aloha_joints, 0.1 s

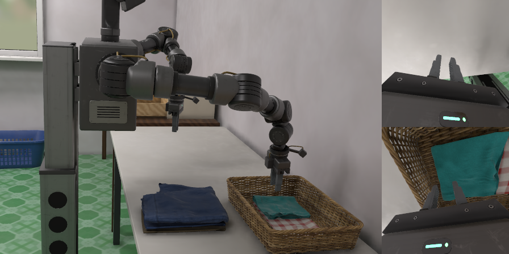R joints 88 7 -117 56 -57 15 -37, 654 -119 86, 7 13 -99, 2 -99 -13, 35. L joints 110 51 -125 142 -68 -7 -25, 346 324 180, 0 0 -100, -35 -94 0, 21. Torso joints 757. Base. Camera 21 -1534 666, 20 95 -24, 98 -19 6
[1.923, 0.892, -2.179, 2.477, -1.191, -0.115, -0.429, 0.19, 1.531, 0.124, -2.046, 0.971, -0.992, 0.256, -0.645, 0.32, 0.757, 0.000, 0.000, 0.000]

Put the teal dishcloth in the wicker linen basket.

[1.922, 0.892, -2.179, 2.476, -1.191, -0.115, -0.430, 0.19, 1.534, 0.175, -1.999, 1.022, -1.013, 0.225, -0.554, 0.32, 0.757, 0.000, 0.000, 0.000]
